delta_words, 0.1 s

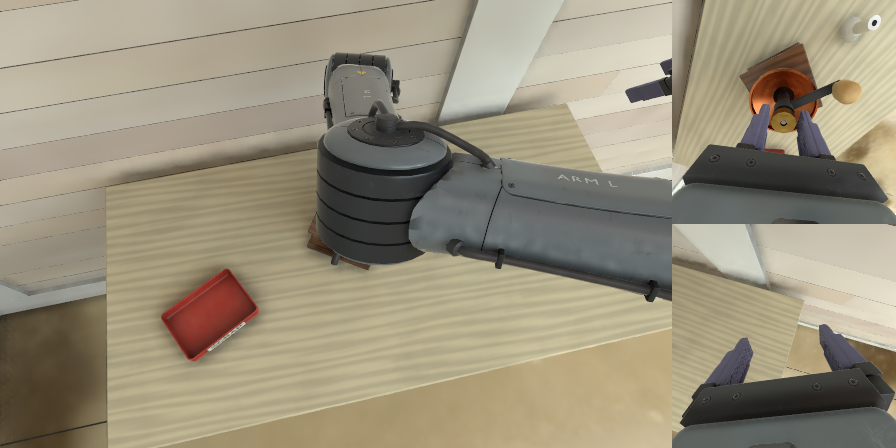R 619 690 611, -25 87 42, 79 -6 61, 94. L 30 747 403, 0 100 0, 55 0 -84, 40. Base. Camera 955, 0 92 40, 100 0 0

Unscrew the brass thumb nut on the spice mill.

R up 1 L up 1 cw 14 B500500500
